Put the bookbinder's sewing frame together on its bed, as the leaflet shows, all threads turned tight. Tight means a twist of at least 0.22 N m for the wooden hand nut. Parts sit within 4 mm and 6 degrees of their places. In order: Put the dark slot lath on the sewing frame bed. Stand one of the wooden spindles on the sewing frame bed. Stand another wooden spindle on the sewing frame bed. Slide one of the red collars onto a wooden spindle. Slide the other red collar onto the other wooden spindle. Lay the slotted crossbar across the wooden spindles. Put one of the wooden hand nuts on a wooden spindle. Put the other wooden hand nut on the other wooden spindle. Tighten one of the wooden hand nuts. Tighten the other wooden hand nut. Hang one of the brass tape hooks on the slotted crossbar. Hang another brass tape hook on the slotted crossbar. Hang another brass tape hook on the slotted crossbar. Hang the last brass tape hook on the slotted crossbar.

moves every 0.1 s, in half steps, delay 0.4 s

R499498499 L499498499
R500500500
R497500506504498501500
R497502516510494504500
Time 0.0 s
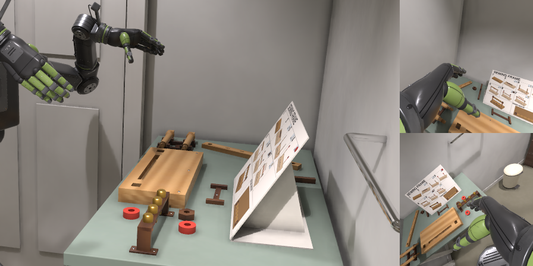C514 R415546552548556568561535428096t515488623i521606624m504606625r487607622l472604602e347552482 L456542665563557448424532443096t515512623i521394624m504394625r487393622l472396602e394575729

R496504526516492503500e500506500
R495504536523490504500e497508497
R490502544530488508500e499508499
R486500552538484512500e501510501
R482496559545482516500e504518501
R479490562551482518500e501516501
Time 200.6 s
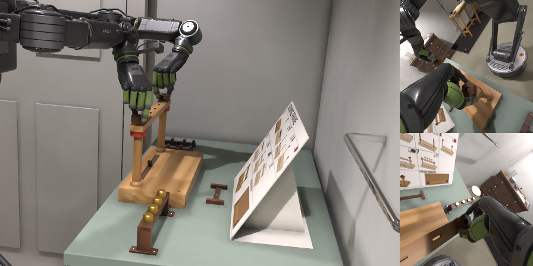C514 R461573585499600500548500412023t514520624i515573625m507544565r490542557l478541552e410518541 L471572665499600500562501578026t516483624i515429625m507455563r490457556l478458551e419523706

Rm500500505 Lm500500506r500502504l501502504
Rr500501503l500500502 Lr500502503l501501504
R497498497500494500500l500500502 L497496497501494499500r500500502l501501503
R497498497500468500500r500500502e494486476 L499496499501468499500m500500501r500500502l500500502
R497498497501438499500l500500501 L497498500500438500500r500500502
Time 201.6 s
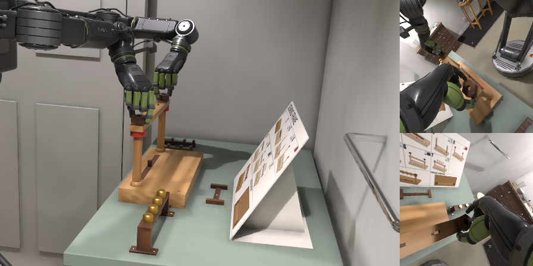C514 R461574585499600500574501433037t515511624i515582625m507544574r490540566l478539559e407515532 L471573666499600501534500594037t515489625i515418625m507457574r490460565l479461559e412523717

R498498496503418500500e469496454 L497496497500418497500e476496521
R499498499503424500500e477484469 L499496499500424497500e477484520
R500496497501426499500 L499498499499426499500
R497498497501428499500 L496498499499428501500
R498496496503430500500 L497496497500428500500
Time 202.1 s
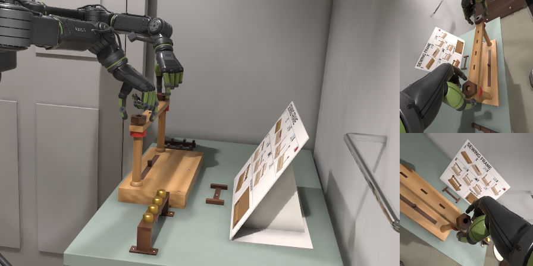C514 R460573585499600499599501516037t515511624i515582625m507544574r490540566l478539559e397515514 L470573666499600501447498585037t515489625i515418625m507457574r490460566l479461559e398521731

R498498496501430501500 L498496496500428500500
R499498499500430500500e509544514 L498498496500430500500
R499498499501422499500e519568530 L497498497501422501500
R497500497500412500500e527568551 L499498499501412501500
R497500497500406500500 L498498496500406500500
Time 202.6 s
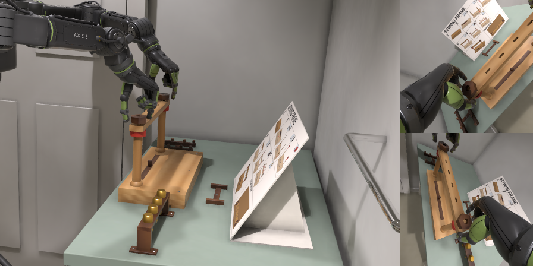C514 R460573585499600500566501575037t515511624i515582625m507544574r490540566l478539559e395516511 L470573666499600501405499531037t515489625i515418625m507457574r490460566l479461559e398519732

R497502497500402500500t500501500i500499500 L497500497501402501500t500499500i500501500
R496500499501408499500t500511500i500489500 L496500499501408501500t500488500i500511500
R497496500501424499500t500505500i500495500r500500499 L496498499501424501500
R496496499499450499500t500504500i500496500r500501500 L494498497501450501500t500498500i501502500
R496496499497478500500t500503500i500496500 L496496496501478501500t500493499i501508499m500500499r500499498l500500499
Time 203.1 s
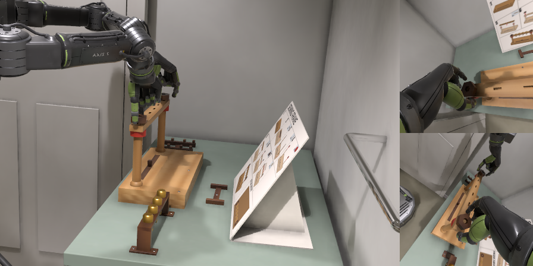C514 R460573585499600500492500600037t515511624i515582625m507544574r490540566l478539559e403528525 L471572665500600500411499454037t515489625i515418625m507457574r490460566l479461559e411520719

Lt501486497i502515497m500500497r500500497l501500497
R497498497499500499500t500504500 Lt501483496i502518496r500500497
Rt500502500i501496499 Lm500500497r500500497l501499497
Rt501508499i502489498m500500498r500500498l501500499 Lt501484496i502518495m500500497r500500497
Rt501515497i502484496m500500497r500500497l501500497 Lm500500497r500500497l500500498
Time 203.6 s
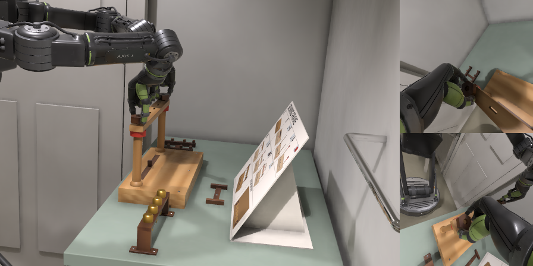C514 R460573585498600501446498584024t515519624i515573626m507544574r490541566l478539559e408526538 L471572665500600500443500418022t515479624i515428625m507457573r490460565l478461559e417522711

Rt501517496i502483496m500500497r500500497 Lm500500497r500500497l500500498
Rt501518496i502483496m500500497r500500497l501500497 L496496499t501483496i502517496m500500497l500500498
Rm500500497r500500497 Lm500500497r500499498l500499498
Rm500500497r500500497l500500498
Rt501516497i501484496m500500497r500500497l500500498 Lm500499498r499499498l500499498
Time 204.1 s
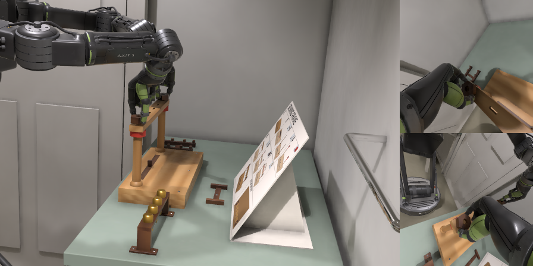C514 R460573585499600500446499584021t515520624i515570625m507544571r490541564l479540557e408526538 L471572665499600501443500418020t515478624i516429625m507456568r490460560l479460555e417522711

Rt501514497i501485496m500500497l500500498
R496498499500506500500t501512498i501488497m500500497r500501497l500501498 L497496497500508500500
R496498499500532500500t501511498i502489498m500500497l500501498e489500464 L499496499500534500500m500499499r500498499l500499499
R497498497500562500500t501510498i501491498m500501498 L499496499500562500500e470488546
R496498496500586500500t501509498r499501499l500501499 L496496499500584500500
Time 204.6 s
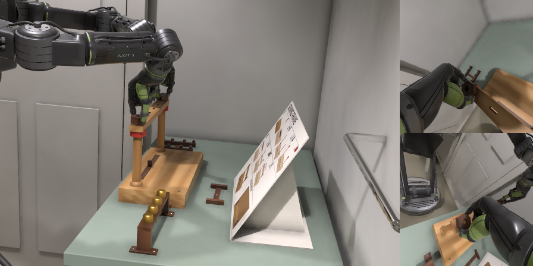C514 R460573585499600500446499584021t515521624i515570625m507544567r490540559l479540554e408526538 L471572665499600501443500418021t515478624i516429625m507456564r490459557l478459552e417522711

R497498497500596500500m500501499 L496496499499594499500
R497498497501596499500t502510498i502490498r499501499 L497496500499594499500
R497496500501592499500t502515497i502486497r500501499 L499496501499592499500
R497496500501586499500t502517497i502484497e474474460 L499496499499586499500e460494539
R497498500500582500500t503517497i502484496 L499496499499582499500e468488527
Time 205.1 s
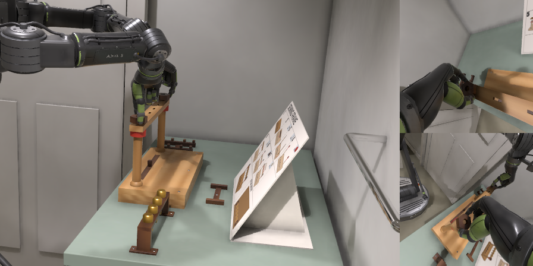C514 R460573585499600500494500600022t514520624i514571625m507545563r490542557l478541551e401527520 L470572665499600501410499455021t516478624i516429625m507455563r490457556l478458550e408520723

R499496499500580500500t503515497i502485496e492484488 L499496499499580499500
R500498500501576499500t503512498i502488497 L500496500499576499500e489494509
R499498501501576499500t501509498i501491498 L500496500499576499500
R497496500500578500500i501492499 L500494500499576499500
R499498499500578500500 L499496499499576499500
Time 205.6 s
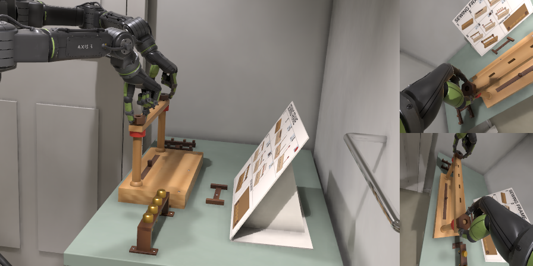C514 R460573585499600500569501573022t515521624i515570625m507545563r490543556l478542551e394522510 L470573665498600502406498535021t516478624i516429625m507455563r490457556l478458550e397519732

R500498500500580500500t502512498i501489498 L497496497499580499500e531510474
R500498500500588503500t502511498 L496496496500588500500
R499498499500594503500t502510499i501489498 L497496495500594500500
R499498499499576501500t502509499i501491498 L497496495497576500500
R496498499499550501500t502508499i501492498 L496496496497550500500e533500463
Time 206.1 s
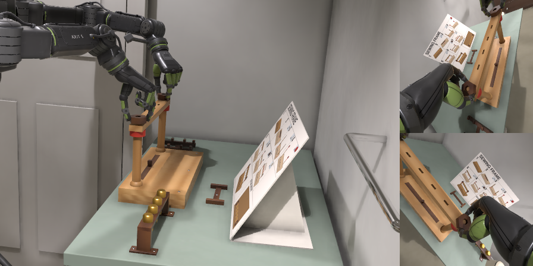C514 R460574585500600500600500509022t515521624i515571626m507545563r490543556l478542551e399522516 L470573666499600501453499588021t516478624i516429625m507455563r490457556l478458550e400520730

R494498500499538501500t503506499i501494499m500500501e516498536 L494496495500538500500
R494498500499534501500m500500502r500500501l500500501 L494496495501534499500
R497498500499534501500t502509499i501491499 L494496495500534500500
R497500500501534501500i501490498 L496498496501534501500t500484497i501515496
R497500500501528501500t502508499m500500499r500500499e510496528 L496498496501530501500
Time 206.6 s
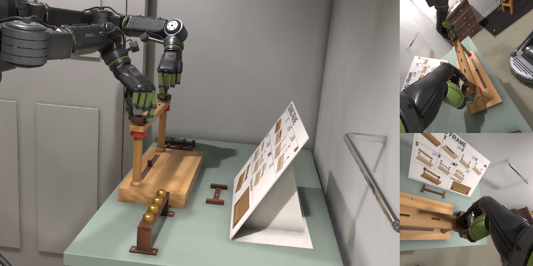C514 R461574585500600501584501446023t514520624i515571625m507545563r490543556l478542551e406524530 L471573666499600500517500599021t516478624i516429625m507455563r490457556l478458550e411521719

R497500500500524503500t502506499i501492498 L496498496500524500500t500485497
R496500499500522503500t503504499i501494499m500499501r500500501e508488524 L496498496500522500500i502514497
R496500502500520503500i501495499m500499502r500500502l501499501e508482524 L496498496500522500500t500485497i502513497
R497500500501520501500t503507499i501491499e508484524 L496498496501522499500t500486497i502512497
R497500500501520501500t502508499i501491498e507488522 L496498496503520500500t499489498i501510498
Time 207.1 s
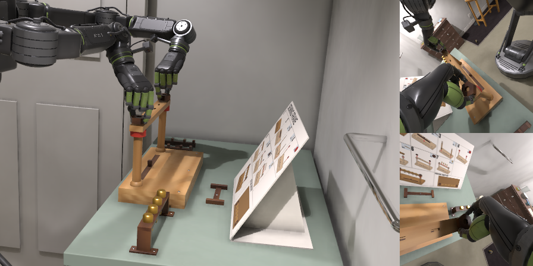C514 R461574585500600500566500425022t514521624i515571626m507545564r490542557l478542552e408524536 L471572666499600500543500590022t516479624i515429625m507455563r490457556l478458550e415522713

R496498499500514500500t500503500i500496500r500500499l500501500 L496496496501514501500t500496499i501504499
Rt500499500i500501500m500500499 Lt500501500i500499500
Rt500497500i500503500l500501499 Lt500502500i500497500
Rt500495500i500505500 Lt499504500i499495500
Rt500491500i500510499m500500504r500500502l500499502 Lt499509500i500489500m500501504r500501502l500501501
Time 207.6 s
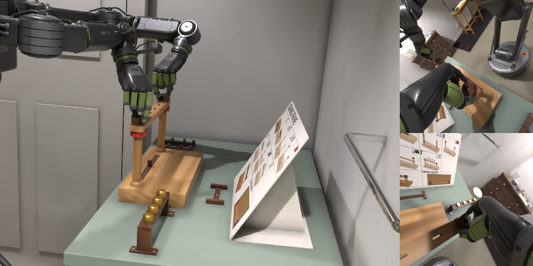C514 R461574585500600500549500413022t515521624i515572626m507544565r490542558l479541553e410520541 L471572665499600500561500579023t516480624i515430625m507455563r490457556l478458550e419521707

Rt500493500i500508500m500500506r500500504l501498505 Lt499508500i500491500m500501506r500502506l501502505
Rm500500506r500499503 Lt499503500m500500506r500501505l501503505
Ri501500500m499500505r500500502l500500503 Lm500500506r500501503l501501505
Rr500500502l500500502 Lm500501505r500500502l500500503
R497498497500496500500m500500502 L496498499500496500500r500500502l500500503
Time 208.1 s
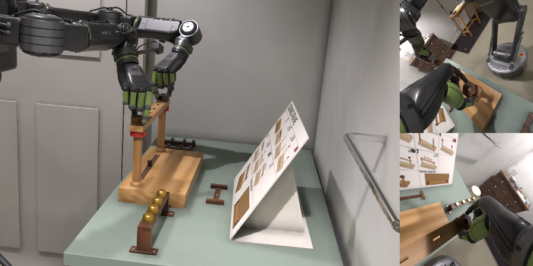C514 R461574585500600500548500412034t515513624i514581625m507544567r490542559l478541553e410520541 L470572665499600500562501578034t516488624i515421625m507455565r490458557l478459551e419521707

R499498499500472500500r500500502l500500501 L497498500501472499500r500500502
R499498499500444500500t500501500m500500501r500500502l500500501e488488457 L497498500501444499500m500500501r500500502
R496496499500422500500 L497496500500422500500r500500502l500500501
R496494499501406499500r500499501e470484420 L499496499500406500500r500500502
R494498497501400499500r500499501l501499501 L497498500500398500500e439492571
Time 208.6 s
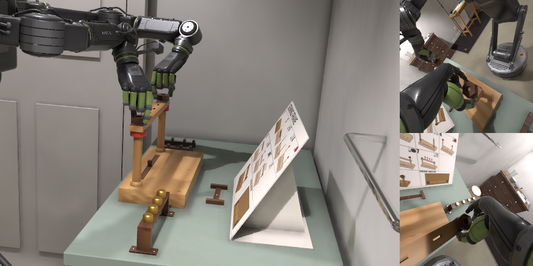C514 R461574585499600500552500414037t515511624i515582625m506544573r490542563l478540558e410520539 L471572665499600500559500581036t515489624i515418625m507456573r490459563l478461558e418522709

R494496497500400500500 L496494499500400500500
R497494497501406499500r500499501 L499492499499406499500
R497500497503416500500 L500498497499416499500
R497500497503422500500e474492463 L500498497499422499500e482494514
R498498496503424500500 L497498497500424500500e487486512
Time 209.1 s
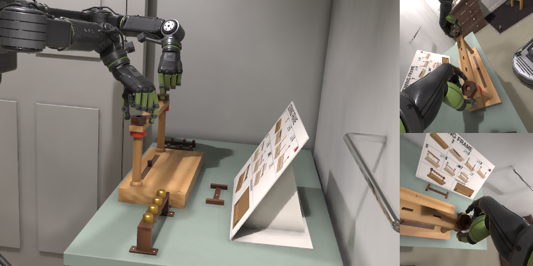C514 R460574585499600500598501478036t515511624i515582625m506544574r490541565l479539560e401516520 L470573666498600501482498598036t515489624i515418625m507456574r490459566l478461559e403520728

R498496496501426499500 L494498497500428500500
R497498497500428500500 L497496497500428500500
R498496496500428500500 L499496499500426500500
R499498499503428500500 L500496497501426499500
R499500499501420499500e517558529 L498498496500420500500
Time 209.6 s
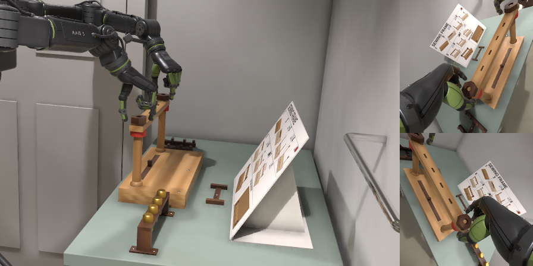C514 R460574585499600500585501553036t515511624i515582625m506544574r490540566l479539560e395515510 L470573665498600501419498558036t515489624i515418625m507456574r490459566l478461559e397517733

R497500497500412500500 L497498497501412501500
R496500496500406500500 L497498497501408501500
R497498497501402499500 L497498497501402501500e561502434
R497500500500406500500t500511500i499489500 L497498497501406501500t500489500i500512500
R497498500500420500500t501504500i500496500l500500499 L497498497501422501500t500496500i500505500
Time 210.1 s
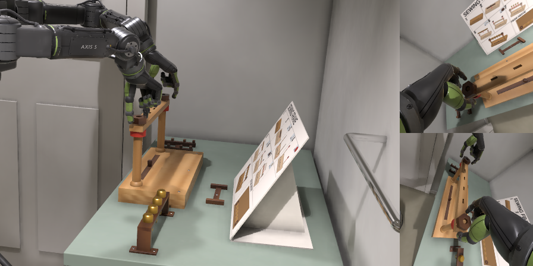C514 R460574585499600500529500596036t515511624i515582625m506544574r490540566l479539560e398525516 L470573665499600500401499490036t515489624i515418625m507456574r490459566l478461559e404517726

R496496499499446499500t500503500i500497500l500500499 L496498499501448501500t500497500i500503500
R496496499499476499500t500503500i500495500l500501500 L494498497500476503500t500497500i500504500
Ri500495500l500500501
Rt500504500i500496500 L496498499501500501500t500496500
Rt500502500i500497500 L497498497i500503500
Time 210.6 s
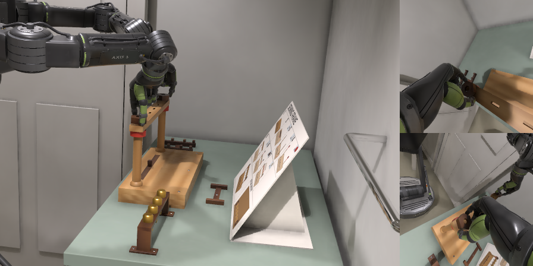C514 R460574585499600502451498587028t515517624i515576625m506544574r490540566l479539559e408526537 L471572665500600500438500422027t515483624i515424625m507456574r490459566l478461559e416519712

Rt501508498i501491498m500500498r500500499l500500498 Lt500492498i501509498m500500498r500500498l501500499
Rt501514497i502485496m500500497r500500497l501500497 Lt501486497i502516497m500500497r500500497l501500497
Rt501517497i502484496m500500497 Lt501485497i502517496m500500497
Rt501518496i502484496m500500497r500500497l501501497 L497498497t501483497i502518496m500500497r500500497l501500497
Rm500500497r500500497 Lt501483496m500500497r500500497
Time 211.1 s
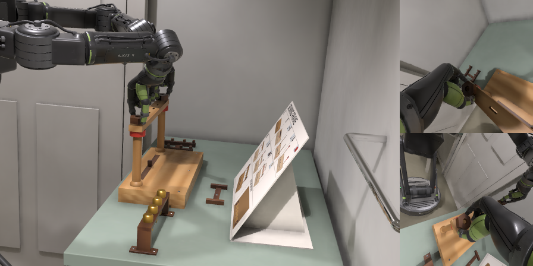C514 R460573585499600501446499584024t515519625i515572626m506544574r490540566l479539560e409526538 L470572665499600501443500418023t515480625i515427626m507456574r490459566l478461559e417519711

Rm500500497r500500497l500500498 Lt501484496m500500497l500500498
Rm500500497r500500497l500500498 Lt501486497i502515497m500500497r500500497l500500498
R497498497500506500500 L499498499500504500500t501489498i502513497m500500497l500500498
R497498497500530500500m500500497r500501497l500501498e488502468 L499498499500530500500t501490498i502512498m500500497r500499497l500499498
R496498499499558499500 L499498499500558500500t501491498i502511498m500500497l500499498
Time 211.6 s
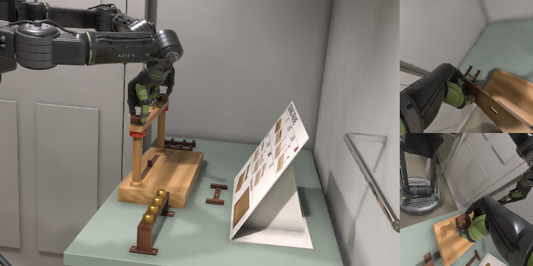C514 R460573585499600501446499584021t515521624i516570625m506544569r490540561l479540555e409526538 L470572665499600501443500418020t515478624i515428625m507456569r490459561l479461555e417519711

R496498499499582499500m500500497l500501498 L496498499499580499500t500491498m500499498
R497498497500596500500t503517497i501484496m500501498r499501499e458500415 L496498499499594499500m500499498r499499499l500499499e444496565
R497496497500598500500 L497498500499596499500t500488498i502514497
R496496499501592499500 L499498501499592499500t500486498i502515497r499499499l500499499
R499498501501584499500t503515497i502485497r500502499l500501499 L499498501499586499500t500486497r500499499e457496539
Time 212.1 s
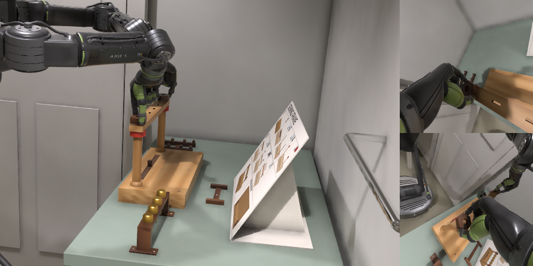C514 R460574585499600499482500598021t514521624i516570625m506544564r491541557l479541552e403527525 L471573665498600501416499446021t516478624i515428625m507456564r490459557l479460552e411518719

R500498500501580499500t502514497i501487497 L500498500499580499500t500487497i502514497
R499498499501576499500t502512498i501489498 L500498500499574499500t499489498i501512498e478492518
R497498500501576501500t502510498i501490498e500494500 L499498499499572499500t499490498i501511498
R497498500501574501500t501509498i501491498 L499498499499574499500
R500498500500574500500t501508499i501492499 L500498500499574499500t499492499i501509498
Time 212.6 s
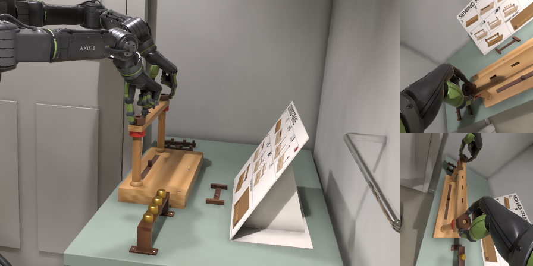C514 R460574585499600500555501583022t515521624i515570625m506545563r490542556l478542551e396523512 L470573665498600501402498520021t516478624i515429625m507455563r490457556l478458551e400517730

R500498500500576500500 L500498500500576497500t500494499i501508498
R500498500500580500500t501511498i501490498e529496539 L499498499499578499500i501507498m500500501r500500501l500500501e524528479
R499498499499586501500t502510498i501491498 L497498497499584499500m500500502
R499498499499594501500t502508499i501493499 L496500496500594500500t500489498i502510498m500500501
R499500499499600501500t502506499i501494499r500500501l500500501e541506580 L496498496500600500500t500483497i502515497
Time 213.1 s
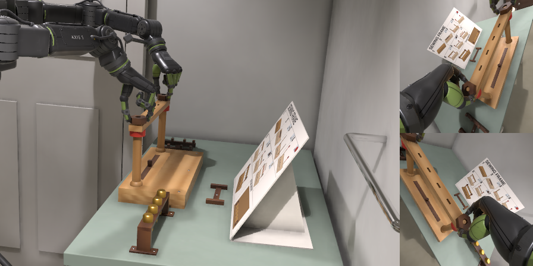C514 R460574585499600501598501521022t515520624i515571626m506545563r490543556l478542551e397521513 L471573665499600501443498582022t515479624i515429625m507455563r490457556l478458551e399518731

R499500499499602501500m500500501 L496498496500602500500t500482496i502516496m500500499
R497500500499582501500m500500502r500499501l501499501 L494498495500582500500i502516496r500500499
R494500500500550503500l501499501e515506546 L495498493500550500500t500483496l501500499
R494500500500528503500t503508499i501491498e510494531 L494498495500530500500t499484497i502514497
R494500500499520501500t503510498i501488497m500500499r500501499e507488522 L494498495501522501500i502513497
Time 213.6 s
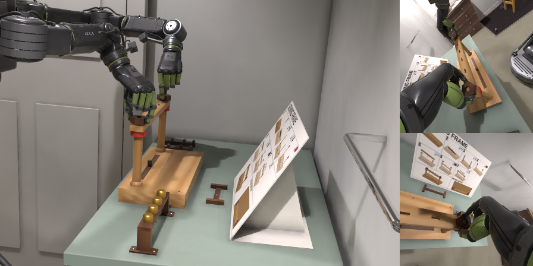C514 R461574585500600501578500438023t514520624i515571626m506545563r490543557l478542551e407522531 L471573666499600501527500596021t516479624i515430625m507455564r490457557l478458552e412523717

R494500500500520503500t503511498i501487497l500501499e507486522 L496498496501522501500t500485497r500499500
R497500500500522503500t502512498e509482526 L498498496501522499500t499486497i501511497
R497498500501516501500t501506499i501494499 L497498495501516499500t500493499i501505499e512494481
R496498502t500499500i501500500m500500501r500499501l500499501 L496498496t500501500i500499500r500501500
Rt500497500i500502500 Lt500502500i500497500
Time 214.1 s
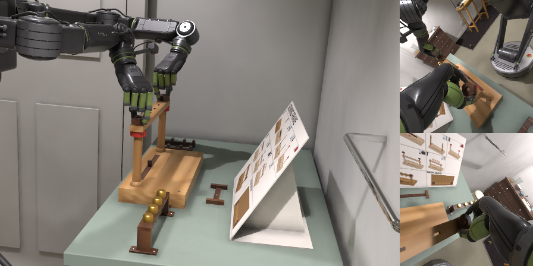C514 R461574585500600500554500416022t515521624i515571625m506545564r490543557l478541552e409521539 L470573665499600500556501583022t516480624i515430625m507455563r490457556l478458551e418523708

Rt500495500i500504500 Lt499503500i499496500
Rt500490500i500510500m500499503r500499502l500500502 Lt499508500i500490500m500501503r500501502l500501502
Rt500493500m500499505r500500503l500500503 Li500491500m500501507r500501504l500501503
Ri500505500m500499507r500499503l500500503 Lt499504500m500501507l500500505
Rt501499500m500500506l501498504 Li500497500m499500506r500501506l500501504
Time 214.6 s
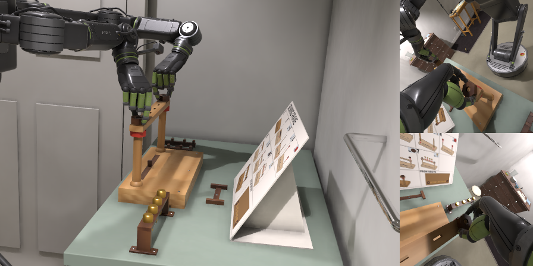C514 R461574585500600501548501413025t514519624i515574625m506545564r490542557l478541552e410519541 L471573665499600500562501579026t516483625i515428625m507455563r490458556l478458551e419522707

Rr500500502 Lm499500504
Rm500500502r500500502l501499503 Lm500500503r500501504l500500502
R497498497500482500500 L497498500500482500500l500500502
R497498497500452500500r500500502 L497498500500452500500r500500502
R496496499500426500500l500500501 L497496500500426500500l501501502
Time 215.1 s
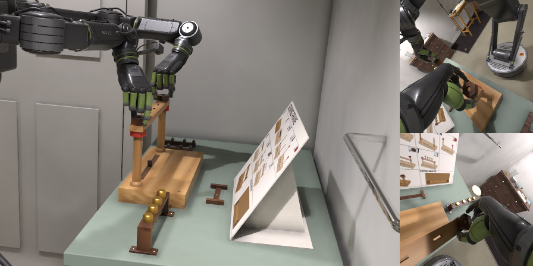C514 R461574585499600501548501413037t515511624i515583625m506544573r490541561l479539557e410519541 L471573665499600500562500579037t515489625i515418625m506457572r490460563l478460556e419522707

R496496499501408499500r500500502e472484427 L497496500501410501500e447496571
R496496499501402499500 L497496500501402499500
R496496496501398499500r500499502 L499496499501398499500
R497498497501404499500e462498431 L497496497499404499500
R497498497501414499500 L497496497499414499500
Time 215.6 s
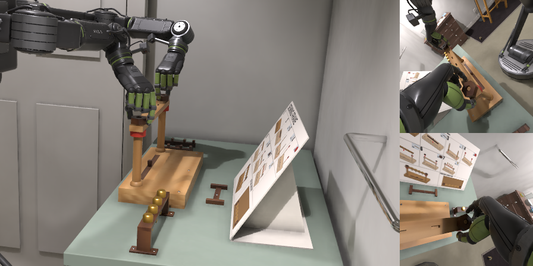C514 R460574585498600500580501440037t515511624i515583625m506543574r490541564l479539559e408518534 L471573665499600501525500597037t515489625i515418625m506457574r490460566l479461559e414523715

R499496499501420499500e474496460 L499498499499420499500
R499498499503424500500e479490473 L498498496499424499500e491490508
R498496496503426500500 L498496496499426499500
R498498496501428499500 L496498499500428500500
R500496497501430499500 L499496499500428500500
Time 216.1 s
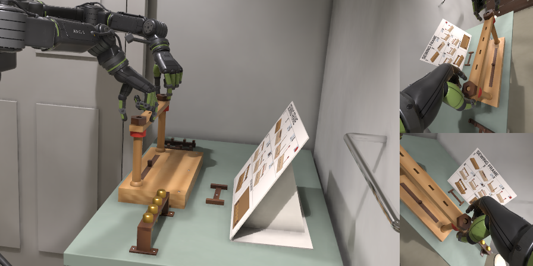C514 R460574585499600499595501531037t515511624i515583625m506543574r491540566l479539560e397515513 L470573665499600501435498576037t515489625i515418625m506457574r491460566l479461559e398518732

R499498499501428501500 L498498496500428500500
R499498499500424500500e514558523 L498498496500426500500
R498500496501418499500e522574541 L499498499501418501500
R496502496500410500500 L497498497501410501500
R497500497500402500500 L498498496501404501500
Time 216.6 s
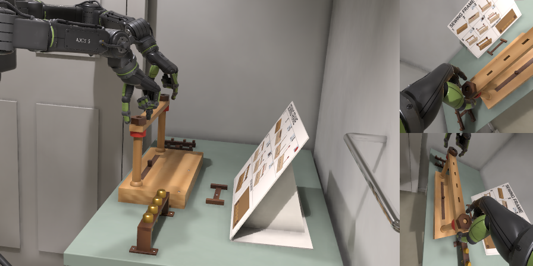C514 R460574585499600500554501584037t515511624i515583625m506543574r491540566l479539560e396518511 L470573665499600500402499518037t515489625i515418625m506457574r491460566l479461559e399518731

R497498500500400500500t500507500i500493500 L497498497501402501500t500493500i500507500
R497498500500414500500t500502500i500498500 L496498499501414501500t500489500i500512500e550502435
R496498499499436499500t500507500i501494500m500500499r500500499l500500499 L494498497500436503500t500493500i500507500
R496496499499464499500t500504500i500495500m500500501r499500500l501500500 L494496497501464501500t501496499i501505499r500500499
Rm500500501 Lt501492498i501509498m500500497r500500497l500500498
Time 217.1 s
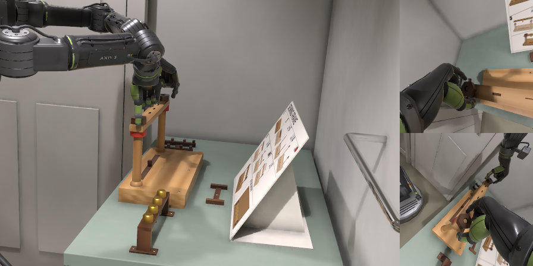C514 R460574585499600501472499596035t515513624i515581626m506543574r491540566l479539560e405528529 L471573665500600500421500438035t515488625i515419625m506457574r491460566l479461559e412520717

Rt500503500i500495500 Lt501486497i501515497
Rt500504500 Lt501486497m500500497r500500497l501500497
R496498499 Lt501484497i502516497m500500497r500500497
R496498499500506500500t500506499i500493499m500500499r500500499 L499498499500508500500t502479495i503520495m500500497l501500498
R497498497500526500500t501516497i502483496m500500497r500500497l500500498 L499498499500534500500t502471491i504529490m500500497r499500497l500500498
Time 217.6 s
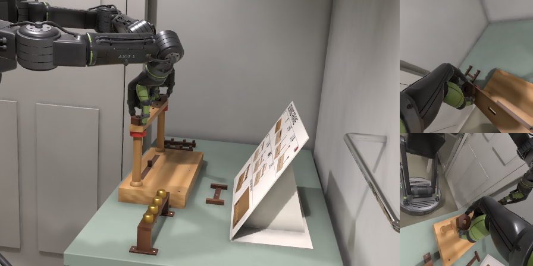C514 R460574585499600500444499583025t515519624i515574626m506543574r490540566l479539559e409526539 L470573665500600501443500418021t515479624i515429625m506457571r491460564l479461558e417520710

R497498497500548500500t502525493i503475492l500500497 L497498500500560500500t502473492i504528491m500500497l500500498
R497498497500566500500t503522494i503478493m500500497r500500497e469508430 L496498499500582500500i505526492m500500497r500500497l500500498
R497496497499576499500t503521495i503479494m500500497r500500497l501501497 L496498499499596499500t501476494i504524493m500500497l500499498
R497496497500580500500t502518496i502481495m500500497r500500497 L497498500499602499500t501479495i502521494r500499498l500499498
R497496500501580499500t502516497i501483496m500500497r500500497l501501498 L499498501499602499500t501482496i501519495m500499498
